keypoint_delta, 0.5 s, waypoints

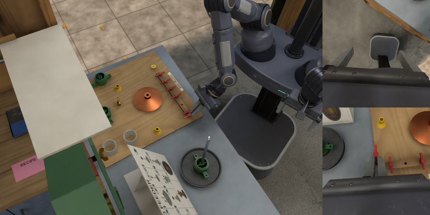R 141 1216 723, -57 77 -30, -47 0 88, 6. L 475 1004 572, 0 100 0, -78 0 62, 110. Base. Camera 1306, 0 85 52, 100 0 0

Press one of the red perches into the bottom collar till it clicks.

R539497365492499512499499503 L500500500 B500500500
